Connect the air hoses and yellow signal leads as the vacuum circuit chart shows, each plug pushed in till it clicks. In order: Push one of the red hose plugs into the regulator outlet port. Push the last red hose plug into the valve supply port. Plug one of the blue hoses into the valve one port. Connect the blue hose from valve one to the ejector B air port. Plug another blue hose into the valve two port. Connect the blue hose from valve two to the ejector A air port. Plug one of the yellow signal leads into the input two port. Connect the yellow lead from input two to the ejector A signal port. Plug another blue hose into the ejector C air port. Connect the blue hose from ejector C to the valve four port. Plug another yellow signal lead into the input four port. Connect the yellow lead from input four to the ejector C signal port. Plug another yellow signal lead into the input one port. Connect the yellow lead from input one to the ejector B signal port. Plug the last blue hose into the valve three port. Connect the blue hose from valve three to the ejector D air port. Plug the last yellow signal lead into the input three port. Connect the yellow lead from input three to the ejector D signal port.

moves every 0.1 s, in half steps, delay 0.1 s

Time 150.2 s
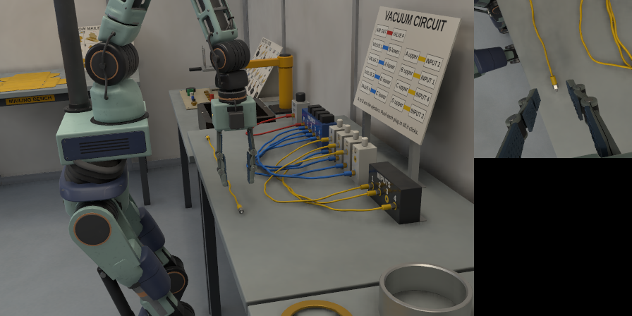C520 R494617546501600500599499516050e457474578

R500514502500500500473
R500528502500498500500
R501540504
R501546504500498500500
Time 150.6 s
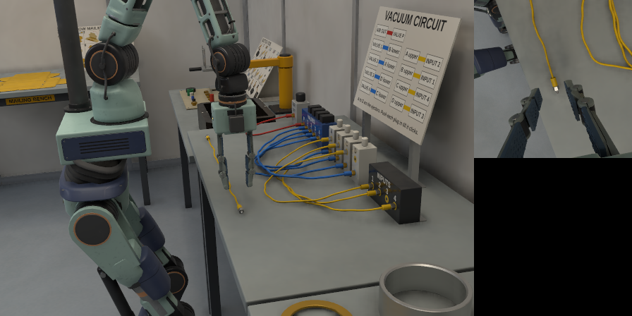C520 R493620547501600500599499517037e460475577

R500542502500498500500
R500534500500498500500
R500530500
R500530502
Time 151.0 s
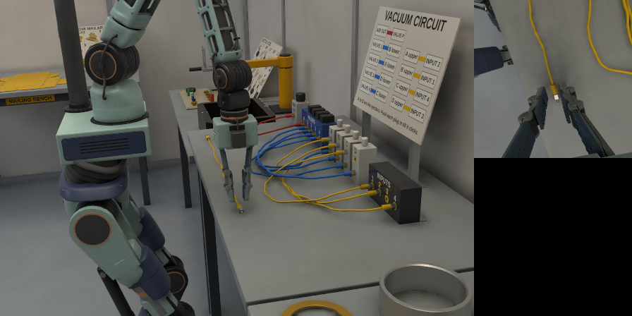C520 R494630547501600500598500519023e468481572

R500524500
R500516500
R502508500
hold
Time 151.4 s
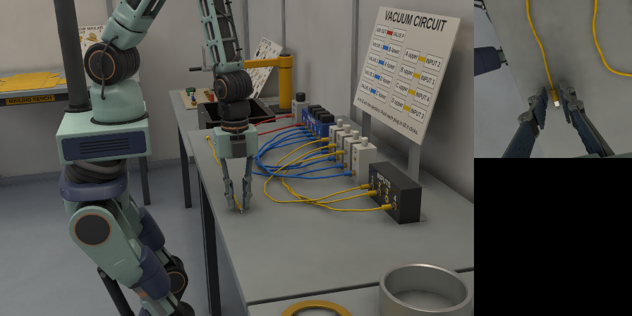C520 R494635547501600500598500519023e471483570

R500500500
hold
R500500500500500500477
hold
hold
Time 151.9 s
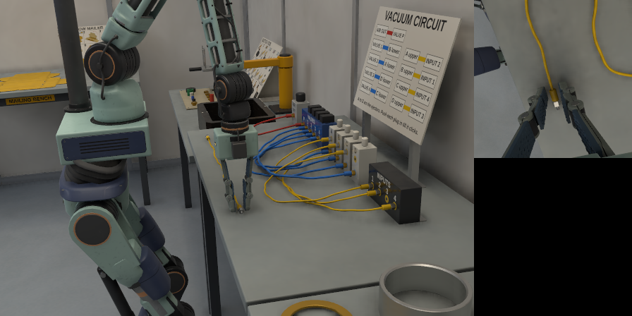C520 R494635547501600500598499519022e471483570

hold
hold
hold
R500494500
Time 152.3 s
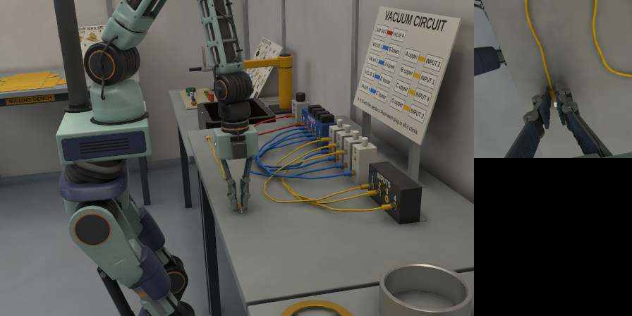C520 R494635547501600500598499519011e471483570

R500468498
R503438495
R517412487
R536402477500498500500
